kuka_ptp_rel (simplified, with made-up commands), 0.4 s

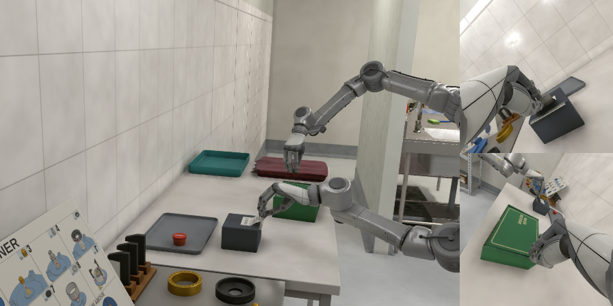R joints 93 68 -131 82 5 36 80, 674 -312 127, 0 11 -99, 46 88 9, 0, tips 18 45 134, 25 55 136, 6 54 134, -11 56 132. L joints 35 29 -41 89 -19 -42 66, 800 149 113, 64 -7 -76, -76 8 -64, 0, tips 17 -43 133, 24 -55 134, 6 -55 135, -11 -50 130. Torso joints 758. Base. Camera 848 1550 626, 5 -97 -23, -100 -6 4

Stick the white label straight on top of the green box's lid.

R: PTP_REL {A1 0.04, A2 0.01, A3 -0.02, A4 0.05, A5 -0.02, A6 -0.03, A7 0.03}
L: PTP_REL {A1 3.80, A2 2.25, A3 0.34, A4 4.67, A5 6.74, A6 -5.51, A7 -3.68}
